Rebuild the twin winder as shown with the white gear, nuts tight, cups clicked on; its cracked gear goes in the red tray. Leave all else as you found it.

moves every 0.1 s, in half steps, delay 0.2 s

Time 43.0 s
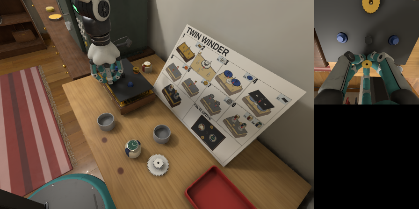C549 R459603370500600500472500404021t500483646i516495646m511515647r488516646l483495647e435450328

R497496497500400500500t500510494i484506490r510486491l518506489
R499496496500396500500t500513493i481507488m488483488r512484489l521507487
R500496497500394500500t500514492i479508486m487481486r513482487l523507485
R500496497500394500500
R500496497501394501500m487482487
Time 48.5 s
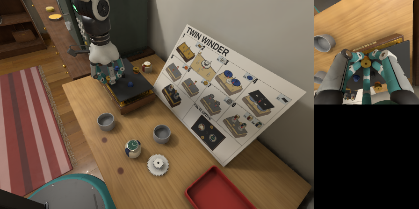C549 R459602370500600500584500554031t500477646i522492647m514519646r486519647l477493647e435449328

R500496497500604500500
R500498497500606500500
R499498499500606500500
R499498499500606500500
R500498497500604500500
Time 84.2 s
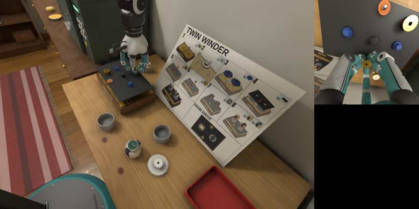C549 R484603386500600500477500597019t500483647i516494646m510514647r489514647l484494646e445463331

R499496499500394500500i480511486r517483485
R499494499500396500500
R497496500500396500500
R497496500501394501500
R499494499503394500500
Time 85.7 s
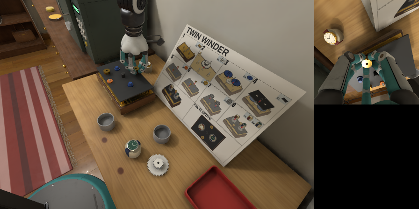C549 R484602387500600500425500434024t500481647i519493647m512516648r487516647l482494646e445463331

Rt500495500i505499499r498504500l495498500
Ri504499500m502503500r499502500l497499501
R500498497500514500500t500499500i501500500m500501500
R500498497500552500500i500500501
R499498499500588500500
R499498499500604500500
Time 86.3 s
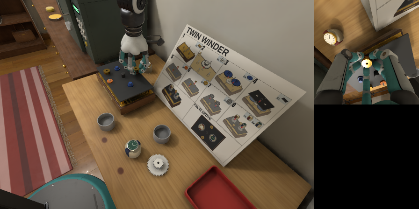C549 R484602387500600500415500448032t500476646i523492646m514520647r486519646l478493647e445463331

R499498499500606500500
R499498496500604500500
R499496496500604500500
R500496497500606500500
R499498499500606500500
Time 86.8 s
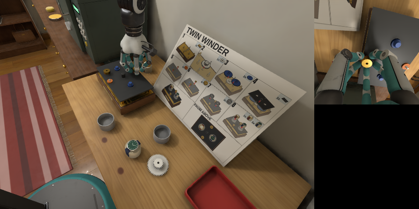C549 R484602387500600500405500532032t500476646i523492647m514520647r486519646l478493647e445463331

R499498499501604499500
R499498499501604499500
R499498496501606501500
R499498496501606501500
R500496497500606500500
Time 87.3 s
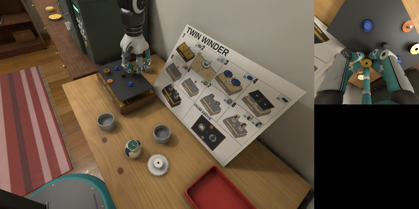C549 R483602387500600500483500599032t500476646i523492647m514520647r486519646l478493647e445463331

R499496499500604500500
R499498499500604500500
R500498497500606500500
R500498497500606500500
R499498496500604500500
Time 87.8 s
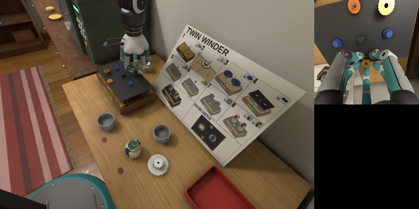C549 R484602387500600500565500576032t500476646i523492647m514520647r486519646l478493647e445463331

R497498497500604500500
R499498499501606499500
R499498499501606499500
R500496497500604500500
R500496497501604501500
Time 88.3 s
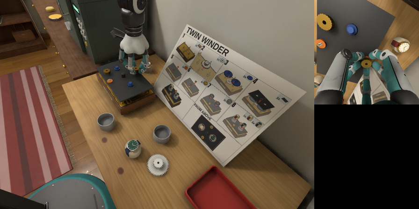C549 R484602387500600500598500478032t500476646i523492647m514520647r486519646l478493647e445463331

R499498496500606500500
R497498497500606500500
R499498499501606499500
R500498497501606499500t500501500i498501500m499498500r501500500l501501500
R500498497500604500500t500504500i495502500m497496500r503497500l505502500
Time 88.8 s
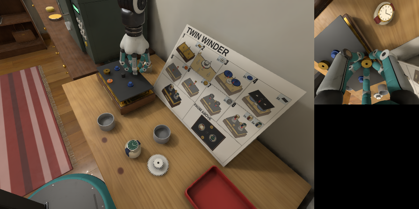C549 R484602387500600500536500407032t500476646i523492647m514520647r486519646l478493647e445463331

R499496499500602500500i495502500m497496500
R497498497500574500500t500504500i494502500m497495500r503496500l505502500
R497498497500532500500t500504500i494502499m497495499r503496500l506502499
R499498496500476500500t500504500i499500499m499500499r503496500l501500499
R499498499500426500500r500500499
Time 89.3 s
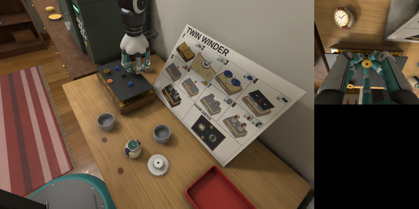C549 R484602387500600500466500406023t500481646i519494648m512516647r488516647l482495647e445463331

R499498499500400500500t500503498i491503496m495493496r504495496l508503496
R500498497500394500500t500506496i485505493m492487493r508491493l514505493
R500498497500394500500t500510494i482506490m490483490r512487490l517506491
R500496497500394500500i483506491m491485491r512488491
R500496497500396500500t500509495l516506491
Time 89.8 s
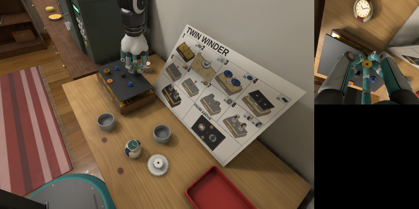C549 R484602387500600500538500408020t500483646i517494647m510515647r488514646l483494647e445463331

R500496497501396501500r512489492
R500496497501394501500
R500496497500394500500m492485492
R499496499501394499500
R500496500500394500500
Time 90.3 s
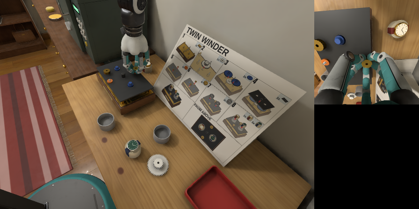C549 R483602386500600500598500480019t500483646i516493647m510515646r488514646l483495647e445463331

R500496500500394500500
R500496500500396500500r513490491l515507491
R500496500500396500500
R500496500500394500500
R499496499500394500500
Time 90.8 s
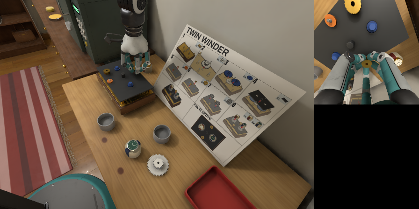C549 R484602386500600500564500577019t500483646i516493647m511514647r489514646l483495647e445463331

R499496499500394500500i484509490m492486491r512490492
R499496499500394500500
R499496499501396499500
R499496499501396499500
R497496500500394500500
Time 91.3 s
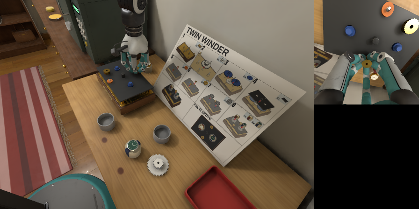C549 R484602386500600500481500598019t500483646i517493647m511514647r489514646l483495647e445463331

R497496500500394500500
R499496499500394500500r513490492l515505492
R499496499500394500500
R499496499500394500500
R499496499501396499500
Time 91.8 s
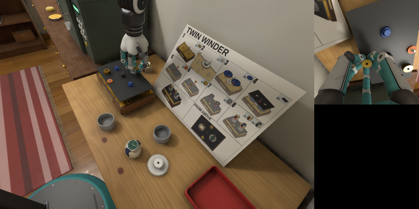C549 R484602387500600500405500530019t500483646i517493647m511514647r489514646l483495647e445463331

R497496497501396499500
R497496497500394500500
R499496499500412500500t500505497i491505495m495492495r507494495l508503496
R499496499500450500500t500501500i499501500m500499500r501499500l501500500
R497496497500480500500t500499500i501500500m501500500r500501500l499500500
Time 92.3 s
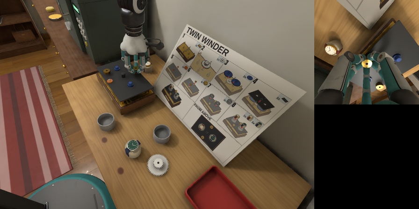C549 R484602387500600500416500446019t500483646i517493647m511514647r489514646l484495647e445463331

Rr500501500
Rt500499499i500500499m500500499r500501499l499500499
R500498497i500500499m500501499
Rt500496500i503499500m502503500r498503500l496499500
Ri503499499m502503500
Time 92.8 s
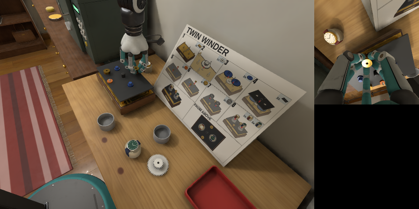C549 R484602387500600500425500434024t500481646i519492648m513516647r488516646l482494646e445463331

R500498497501510499500t500498500l497499500
R500498497501548499500l498499500
R497498497500586500500t500500501i501501500
R497498497501602501500t500499501m499500500
R499498499500604500500
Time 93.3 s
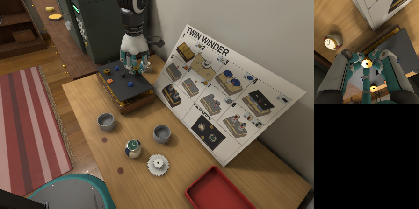C549 R484602387500600500407500463030t500478646i522492647m515519647r486518647l478493647e445463331

R500498497500606500500
R500498497500606500500
R499498496500606500500
R497498497500604500500
R499498499500604500500
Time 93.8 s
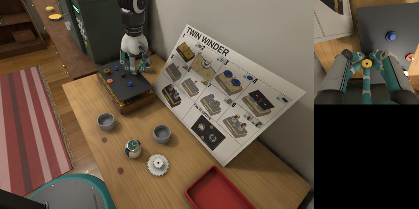C549 R484602387500600500417500556030t500477647i523493647m514519647r486518647l478493647e445463331

R499496499500606500500
R500498497500606500500
R500498497500604500500
R500498497501604499500
R499498499501606499500
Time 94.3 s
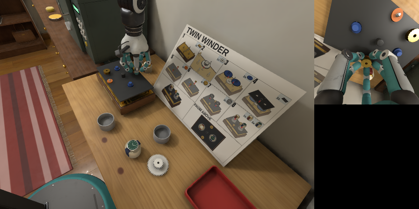C549 R484602387500600499510501599030t500477647i523493647m514519647r486518647l478493647e445463331

R497498497501606501500
R499498496501606501500
R500498497500606500500
R499496499500604500500
R497498497500604500500
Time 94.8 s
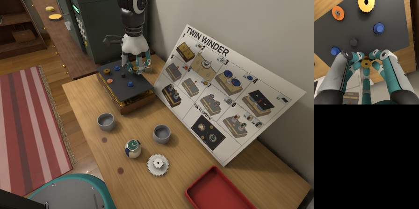C549 R484602387500600500589500547030t500477647i523493647m514519647r486518647l478493647e445463331

R499498496500606500500
R500498497500606500500
R500496497500604500500
R499498499501604499500
R499498499501606499500
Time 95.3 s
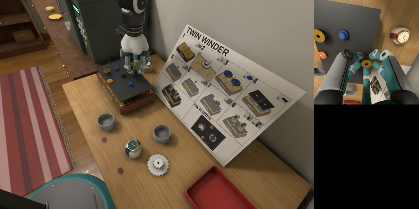C549 R484602387500600500592500462030t500477647i523493647m514519647r486518647l478493647e445463331

R497498497500606500500
R500498497500604500500
R500498497500604500500t500502500i499500500m499498500r501499500l501500500
R500498497500606500500t500505500i495501500m497495500r503496500l505501500
R497498497500604500500t500506500i495502500m496495500
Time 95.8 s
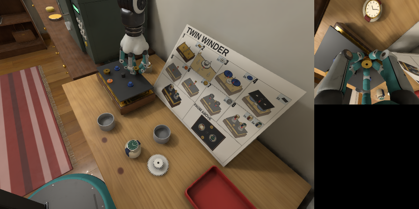C549 R484602387500600500510500401029t500478647i522493647m513518647r487518647l478493647e445463331

R497498497501576499500t500506500i495502500m496495500r504495500l505502500
R499496499501538499500t500506500i494502500m499499499r504495500l505502500
R499498499500482500500t500502498i497501498m496496497r502497498l503501498
R499498499500430500500t500506496i491503495m492491494r505492494l508502495
R499498496500402500500t500509494i486504492m489486491r509488491l513504492
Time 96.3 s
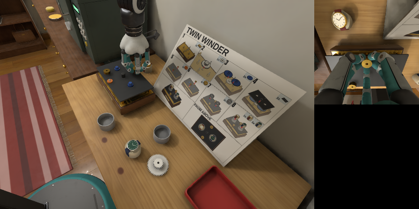C549 R484602387500600500472500404021t500483648i518495648m512516648r489515648l482494648e445463331

R500496497500394500500i488503494m491488493r508490493l511504494
R499496499500394500500t500510495i486503492m490487492r510489492l513506493
R499496499500396500500t500511494i485503491m489486490r511488491l515506491
R500496497500396500500
R500496497500394500500
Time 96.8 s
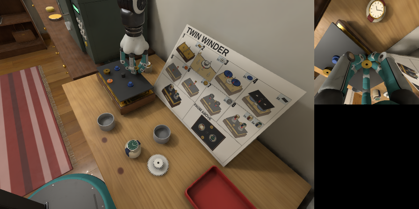C549 R484603387500600500562500421019t500483646i517495646m511514647r489514647l483494646e445463331

R500496497501394501500
R499496499501394501500
R499496499500394500500
R499494499500394500500m490486491l514507492
R499494499500396500500
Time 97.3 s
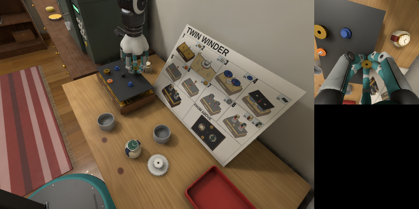C549 R483603387500600500600500508019t500483646i517495646m511514647r489514647l483494646e445463331

R500496497501396499500
R499496499501394499500
R500494500500394500500
R500496500500394500500
R500496500500394500500i485502492m489487491r512488491
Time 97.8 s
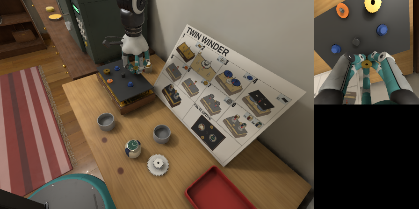C549 R484602386500600500541500591019t500483646i517495646m511514647r489514647l483494646e445463331

R499494499500394500500
R499494499500396500500
R499496499500396500500
R499494499500394500500
R499494499500394500500
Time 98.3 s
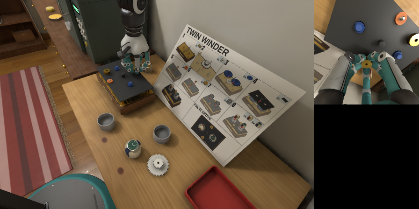C549 R484602386500600500447500585019t500483647i517494646m511514647r489514646l483494646e445463331

R499496499500394500500
R499494499500394500500
R499494499500396500500
R499496499501396499500
R499494499503394500500
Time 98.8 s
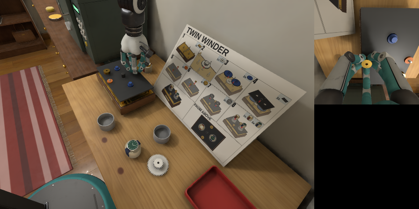C549 R484602387500600499401500513019t500483646i517494646m512514647r490514646l483494646e445463331

R499494499500394500500
R499496499500410500500t500507497i491502495m492492495r506493495l509503495
R499494499500446500500t500501499i498500499m499499499r501499499l502501499
R499496499500478500500t500499500i500499500m500500499r499500500l499500500
Ri500499500m500500499r500501500l499500500
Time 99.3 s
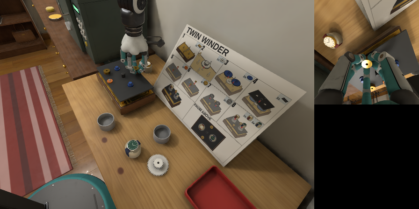C549 R484602387500600500423500437020t500482647i518494647m512514648r489515647l483494646e445463331

Rt500499500i500500499l499500500
Rt500499500m500500499r500501500l499500500
Rt500496499i503499499m502503499r498503499l496499499
Rt500496500i504498500l497499500
R499496496t500497500m502503500
R499496496500506500500i501499500m501502500
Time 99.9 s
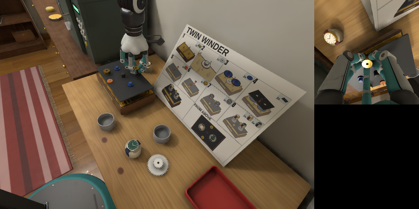C549 R484602387500600500424500435028t500478646i522493646m514517647r488518646l479493646e445463331

R499498496500542500500i499500500m499501500
R500498497500582500500
R500498497500602500500
R499498499501606499500
R497498497501606499500l499500500
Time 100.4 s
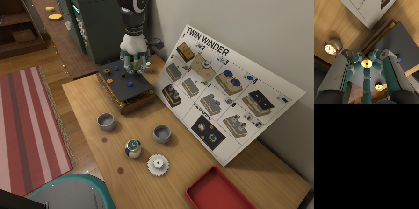C549 R484602387500600500402500479031t500477647i522492647m514519647r487519646l478493647e445463331

R497498497500606500500
R500498497500606500500
R500498497500604500500
R500498497501604501500
R499498499501606501500
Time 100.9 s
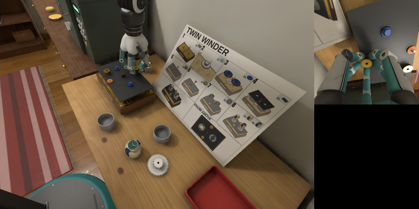C549 R484602387500600500435500576030t500477647i522492647m514519647r487519646l477493647e445463331

R497496497500606500500
R497496497500604500500
R500498497500604500500
R500498497500606500500
R500498497500606500500
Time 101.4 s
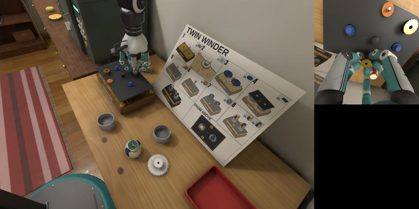C549 R484602387500600500528500596030t500477647i522492647m514519647r487519646l477493647e445463331

R499498499500604500500
R497498497500604500500
R497496497500606500500
R500496497501606499500
R500498497501606499500
